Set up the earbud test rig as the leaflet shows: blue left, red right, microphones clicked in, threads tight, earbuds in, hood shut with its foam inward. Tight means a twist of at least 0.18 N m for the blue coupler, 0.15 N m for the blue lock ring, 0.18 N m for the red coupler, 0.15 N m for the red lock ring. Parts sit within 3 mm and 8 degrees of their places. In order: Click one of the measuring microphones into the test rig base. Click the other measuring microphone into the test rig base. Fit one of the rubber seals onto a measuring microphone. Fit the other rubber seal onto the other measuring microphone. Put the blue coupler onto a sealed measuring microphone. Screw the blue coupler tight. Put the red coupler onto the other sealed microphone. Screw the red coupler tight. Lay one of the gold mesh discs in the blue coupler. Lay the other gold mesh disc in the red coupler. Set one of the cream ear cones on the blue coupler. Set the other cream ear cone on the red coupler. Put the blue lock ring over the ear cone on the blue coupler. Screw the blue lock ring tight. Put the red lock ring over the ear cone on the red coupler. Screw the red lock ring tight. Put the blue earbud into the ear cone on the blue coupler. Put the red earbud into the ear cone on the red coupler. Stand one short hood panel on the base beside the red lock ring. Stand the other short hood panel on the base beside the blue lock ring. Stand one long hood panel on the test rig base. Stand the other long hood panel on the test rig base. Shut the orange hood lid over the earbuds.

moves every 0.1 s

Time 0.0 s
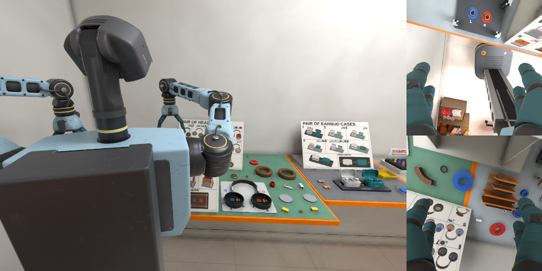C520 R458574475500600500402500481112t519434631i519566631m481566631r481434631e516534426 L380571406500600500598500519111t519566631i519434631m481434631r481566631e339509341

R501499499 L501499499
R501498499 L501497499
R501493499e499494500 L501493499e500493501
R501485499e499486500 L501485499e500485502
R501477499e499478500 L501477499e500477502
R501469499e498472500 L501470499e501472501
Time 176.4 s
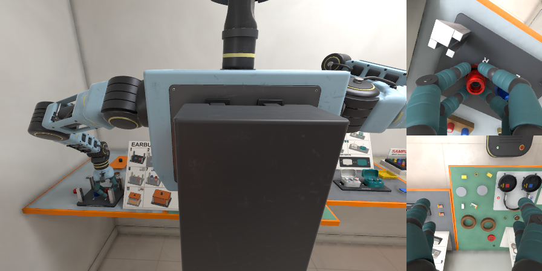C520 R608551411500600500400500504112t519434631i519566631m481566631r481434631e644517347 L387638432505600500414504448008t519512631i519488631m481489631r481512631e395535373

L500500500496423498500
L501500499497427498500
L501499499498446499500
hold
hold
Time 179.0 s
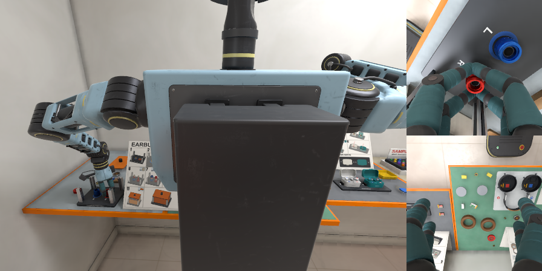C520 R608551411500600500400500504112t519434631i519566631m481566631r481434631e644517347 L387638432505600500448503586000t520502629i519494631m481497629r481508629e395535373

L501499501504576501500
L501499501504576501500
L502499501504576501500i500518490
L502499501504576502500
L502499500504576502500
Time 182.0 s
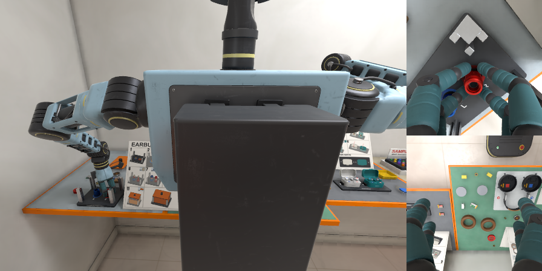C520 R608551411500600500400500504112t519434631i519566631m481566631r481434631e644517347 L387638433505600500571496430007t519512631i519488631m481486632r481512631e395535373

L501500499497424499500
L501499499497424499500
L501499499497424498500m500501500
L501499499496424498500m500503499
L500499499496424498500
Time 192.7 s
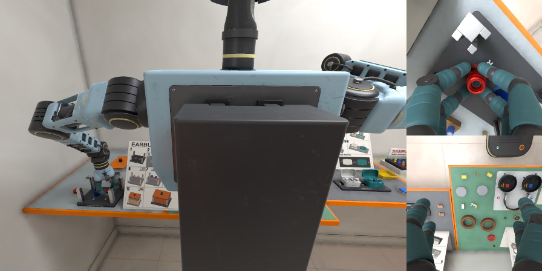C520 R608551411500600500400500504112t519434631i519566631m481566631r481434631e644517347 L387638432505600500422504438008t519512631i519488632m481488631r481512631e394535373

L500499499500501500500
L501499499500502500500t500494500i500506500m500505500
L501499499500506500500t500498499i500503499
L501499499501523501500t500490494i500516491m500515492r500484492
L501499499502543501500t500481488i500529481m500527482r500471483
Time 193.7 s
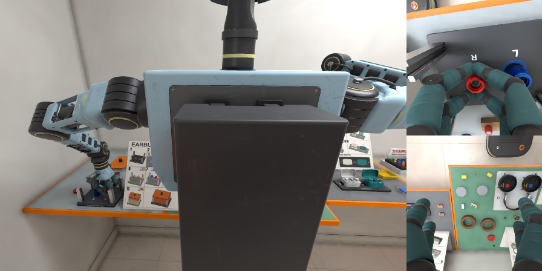C520 R608551411500600500400500504112t519434631i519566631m481566631r481434631e644517346 L387638432505600500404505527000t519504630i519495630m481499628r481506629e394535373

L500499500504571501500t499476484i500536471m500530475r500466474
L500499500503571501500e500498503
L501499501503571502500
L501498501504571502500m500529477
L501499501504572502500
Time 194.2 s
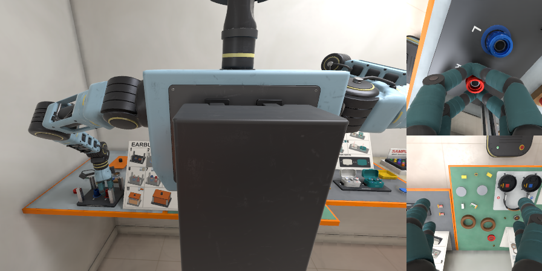C520 R608551411500600500400500504112t519434631i519566631m481566631r481434631e644517347 L387638432505600500468502595000t519501628i519495630m481500627r481507630e395535373

L501498501504572501500t500480487
L502499501504572501500
L502499501503571501500
L502499501504571502500t499480487i500537470r500464472
L502499501504571502500
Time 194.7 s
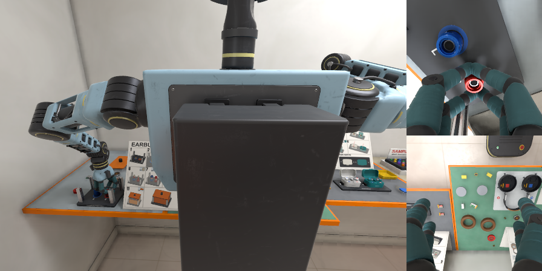C520 R608551411500600500400500504112t519434631i519566631m481566631r481434631e644517347 L387638432505600500560497580000t520499627i519495631m481500627r481508631e395535373

L502499500504572502500
L502499499504572501500
L501499499503572501500t499484490i500535473m500526480r500466475
L501499500503571501500t499489495i500529481m500519487r500473483
L500499500503571502500t499487493i500533477m500522485r500469479
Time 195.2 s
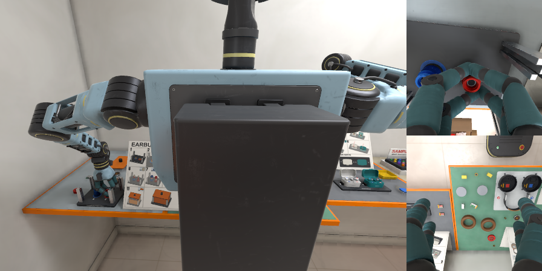C520 R609551411500600500400500504112t519434631i519566631m481566631r481434631e644517346 L388638432505600500600495495000t519498627i519492632m481502626r481510632e395536373

L499500500504571501500t499485490i500537472m500523482r500464474
L498500500504572501500t499482488i500541468m500525480r500461470
L499501499504573501500r500460469e499498502
L499501500505569502500m500523481
L499500501503551501500
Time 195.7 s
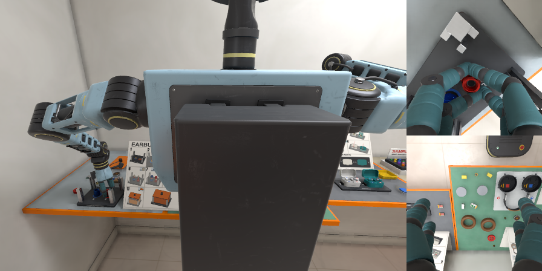C520 R608551411500600500400500504112t519434631i519566631m481566631r481434631e644517347 L387638432505600500553497415000t519498626i519491632m481505625r481512632e394535373

hold
hold
hold
hold
hold
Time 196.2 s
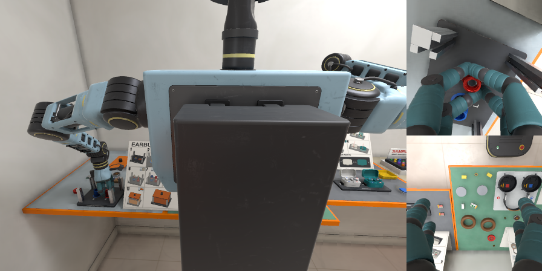C520 R608551411500600500400500504112t519434631i519566631m481566631r481434631e644517347 L387638432505600499530498405000t519498626i519491632m481505625r481512632e394535373

Lt499485490i500538471m500520484r500463473
Lt499497498i500523486m500506496r500476486
Lt499511503i500503496m500488504r500495496
Lt500515505i500495499m500481507r500502499
Lt500513504m500482507
Lt500509503m500479508
Lt500507501m500476508
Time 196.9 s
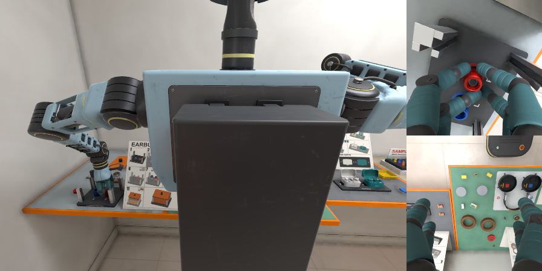C520 R608551411500600500400500504112t519434631i519566631m481566631r481434631e644517347 L386638432505600499530498405008t519511631i519487631m481499626r481515632e395535373

Lt500506501m500476507
Lm500487503
L502499498m500501500
L502494498m500506499
L502483498m500507498
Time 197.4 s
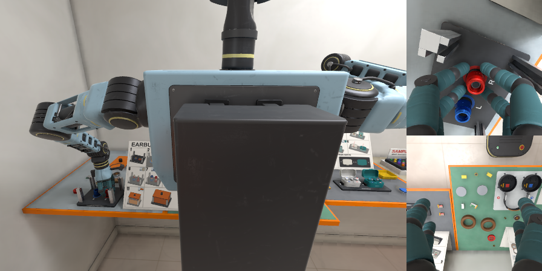C520 R608551411500600500400500504112t519434631i519566631m481566631r481434631e644517346 L387638433506600500530498405013t519515631i519486631m481481632r481515631e395535373

L502468498t500501500
L502454498r500499499
L502444498
L501439499t500499500m500501500
L500437500500500500500t500498499
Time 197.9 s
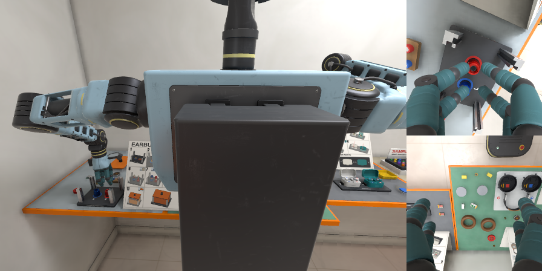C520 R608551411500600500400500504112t519434631i519566631m481566631r481434631e644517346 L387621432505600500530499405013t519516631i519486631m481485631r481514631e391527367

L500436499t500498500
L500436499
L500435499
L501435499
L501435498
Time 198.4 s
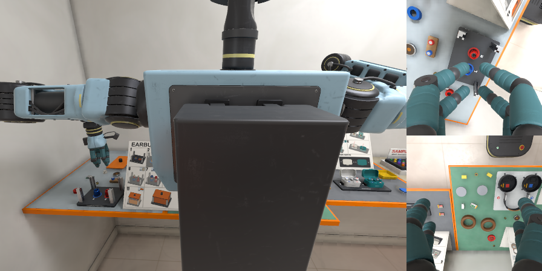C520 R608551411500600500400500504112t519434631i519566631m481566631r481434631e644517347 L387596432505600500529499404012t519514631i519486631m481486631r481514631e389519359

L500436499
L500436499
L500442499
L501451499
L501465499
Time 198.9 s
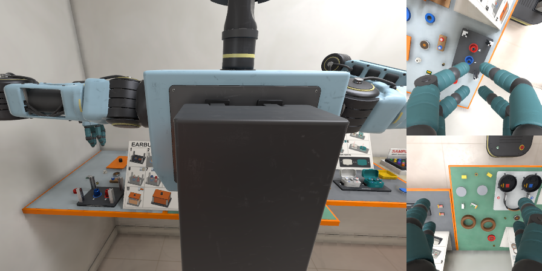C520 R608551411500600500400500504112t519434631i519566631m481566631r481434631e644517347 L387573432505600500529499404011t519514631i519486631m481486631r481514631e389516356

L501479499
hold
hold
hold
hold
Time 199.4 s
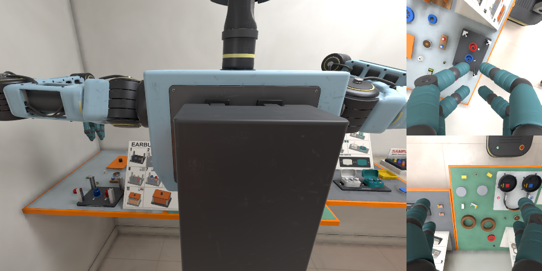C520 R608551411500600500400500504112t519434631i519566631m481566631r481434631e644517347 L387568432505600500530498405011t519514631i519486631m481486631r481514631e389516356

B501499499
B504495498
B508488496
B512481494
B515475491
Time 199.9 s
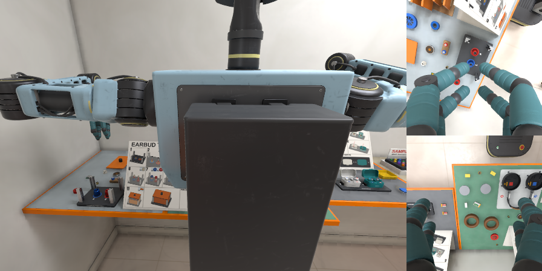C520 R614551413500600500400500505112t519434631i519566631m481566631r481434631e648517348 L393568437505600500529498404011t519514631i519486631m481486631r481514631e393516360

L504498502 B519469489
B523463486
B527458485
B530454483
B532449482
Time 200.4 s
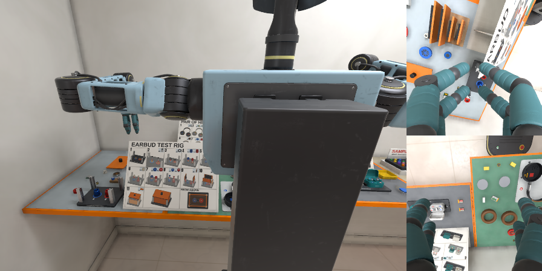C520 R640551420500600500401500510112t519434631i519566631m481566631r481434631e669517353 L421568456505600500523498403011t519514631i519486631m481486631r481514631e415516377

B534445480
B536442479
B538439478
B539437477
B540436477
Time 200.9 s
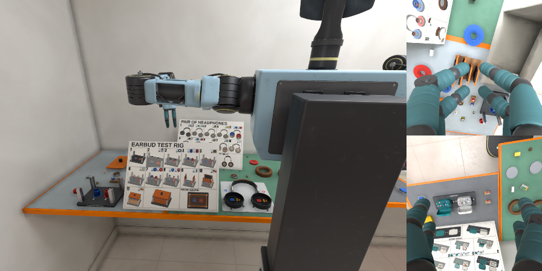C520 R679551427500600500402500518112t519434631i519566631m481566631r481434631e701517358 L463568480505600499516498401011t519514631i519486631m481486631r481514631e450516402

B541436476
B541435477
B540436477
B538438478
B537440478
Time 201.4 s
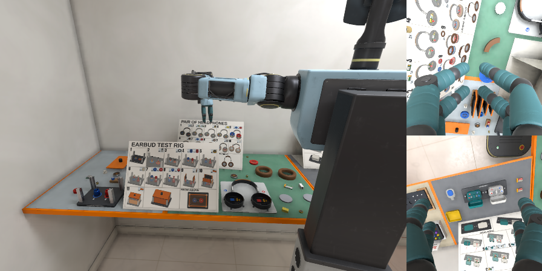C520 R720551432500600500403500526112t519434631i519566631m481566631r481434631e737517361 L510568503505600499508498400011t519514631i519486631m481486631r481514631e490516426

B536442479
B534446480
B531450482
B529455484
B526460485
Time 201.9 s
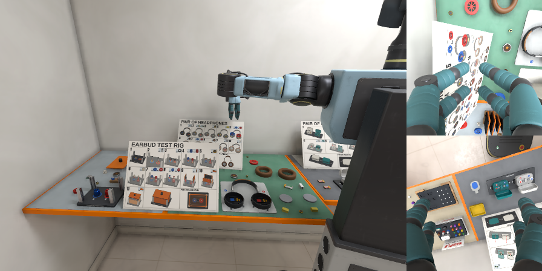C520 R754552434500600500405500532112t519434631i519566631m481566631r481434631e766517361 L548567518504600498501498400011t519514631i519486631m481486631r481514631e524516443

B522465487
B518470489
B515477492
B511483494
B507490496
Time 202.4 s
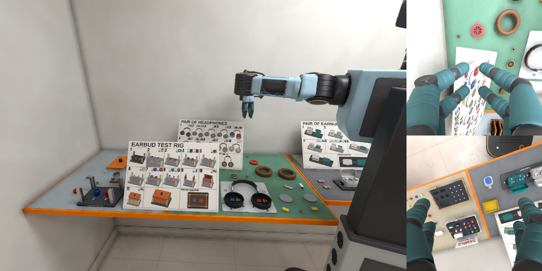C520 R770552433500600500406500535112t519434631i519566631m481566631r481434631e782517361 L567567524504600498498498400011t519514631i519486631m481486631r481514631e543516451

hold
hold
hold
hold
hold
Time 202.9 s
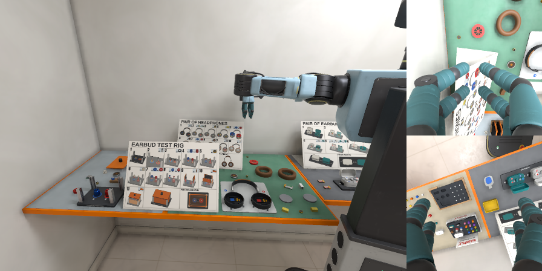C520 R769551433500600500406500535112t519434631i519566631m481566631r481434631e783517361 L567568524505600498498498400011t519514631i519486631m481486631r481514631e544516451

hold
hold
hold
hold
L504503499500489500500t500503500i500497500m500497501r500504501
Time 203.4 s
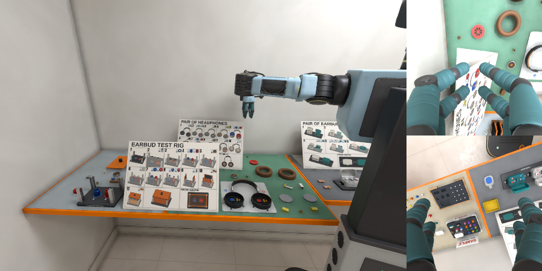C520 R770551433500600500406500535112t519434631i519566631m481566631r481434631e783517361 L567568524505600498498498400012t519514631i519486631m481486631r481514631e544516452

L507506501500477500500
L512511503500462501500m500497500
L514514504499452501500
L517516504499446501500
L517516504499443500500
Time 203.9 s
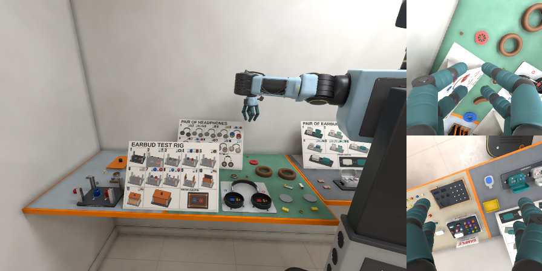C520 R770551433500600500406500535112t519434631i519566631m481566631r481434631e783517361 L572573523503600500551499414017t519517631i519483631m481483631r481517631e544515450

L517516504500442500500
L517516505500442500500
L516516505500442501500
L516516505499442500500
L515515505499442500500
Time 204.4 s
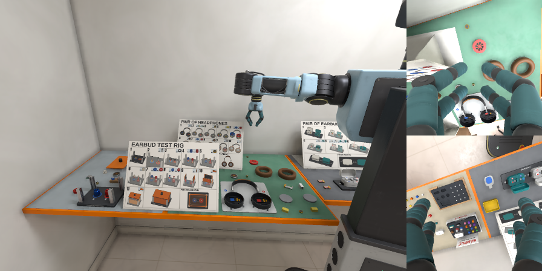C520 R770551433500600500406500535112t519434631i519566631m481566631r481434631e783517361 L578579520501600502597499475017t519517631i519483631m481483631r481517631e544515450

L514514505499442499500
L512513505499442500500
L511513506499442499500
L510512506499441499500
L510512507500443499500
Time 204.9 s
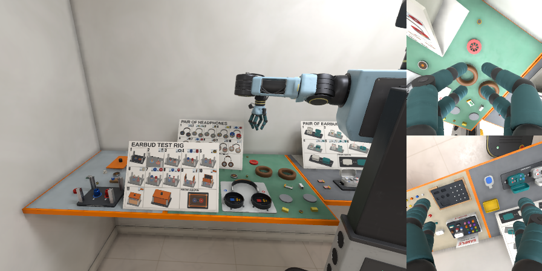C520 R770551433500600500406500535112t519434631i519566631m481566631r481434631e783517361 L583585519500600500585500552017t519517631i519483631m481483631r481517631e545517453

L508514513500449500500
L505519520500459500500
L493528529500474500500
L480538534500486500500e494526540
L477553528e496525540
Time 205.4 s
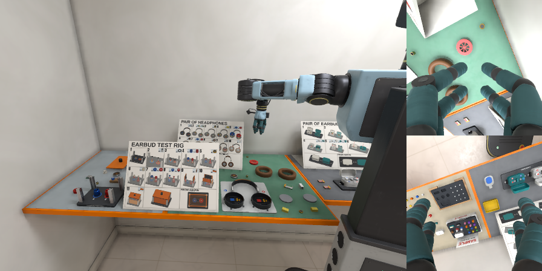C520 R770551433500600500407500535112t519434631i519566631m481566631r481434631e783517361 L588595527500600499554500584017t519517631i519483631m481483631r481517631e549524461

L481564517e499524533
L486565506
L489559499
L489550498
L489544498
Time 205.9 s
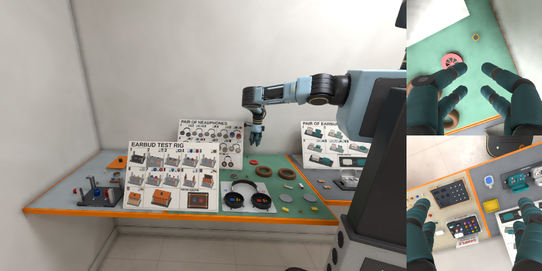C520 R770551433500600500406500535112t519434631i519566631m481566631r481434631e783517361 L585618534500600499553501585017t519517631i519483631m481483631r481517631e557532469

L487541499
L487538499
L487535498
L489530498
L492520498
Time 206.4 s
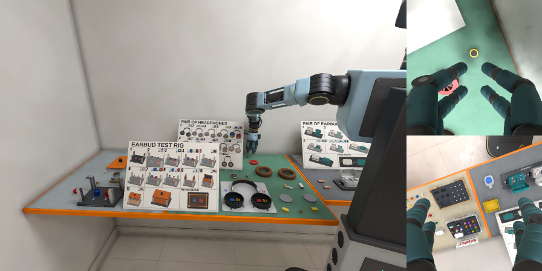C520 R770551433500600500406500535112t519434631i519566631m481566631r481434631e783517361 L582633537500600499554501584017t519517631i519483631m481483631r481517631e563540472

hold
hold
L500501499
hold
hold
L500507499
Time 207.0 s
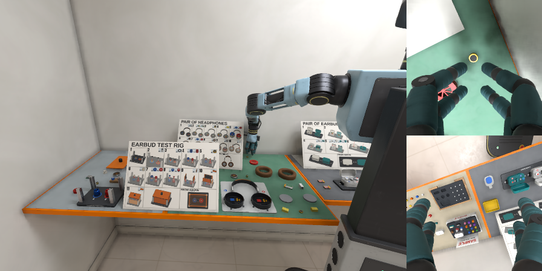C520 R770551433500600500406500535112t519434631i519566631m481566631r481434631e783517361 L581634537500600500554500584017t519517631i519483631m481483631r481517631e564541473

L500515498
L500521498
L500522498
L500516498
hold
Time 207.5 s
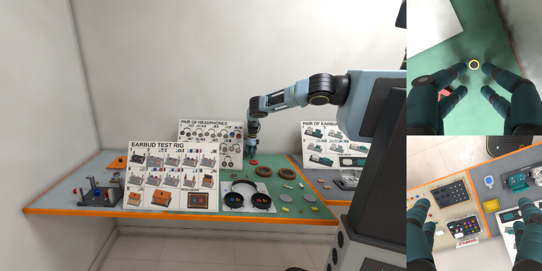C520 R770551433500600500406500535112t519434631i519566631m481566631r481434631e783517361 L581641537500600500554500584017t519517631i519483631m481483631r481517631e568545474

hold
L501500499
hold
hold
Lt500494500i500506500m500505500r500494500
hold
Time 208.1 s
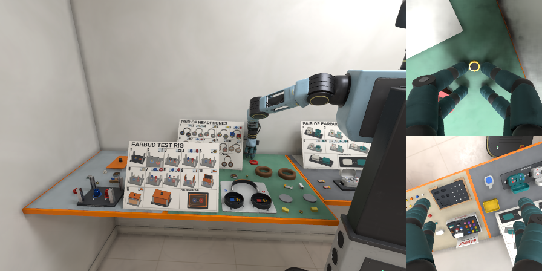C520 R770551433500600500407500535112t519434631i519566631m481566631r481434631e783517361 L581642537500600500554500584013t519514631i519485631m481485631r481515632e568546474

Lt500494500i500506500m500505500r500494500
Lt500499499i500501499m500505500r500494499
Lt500500499m500505500r500494499
Lm500505500r500494500
Lm500505500r500495500
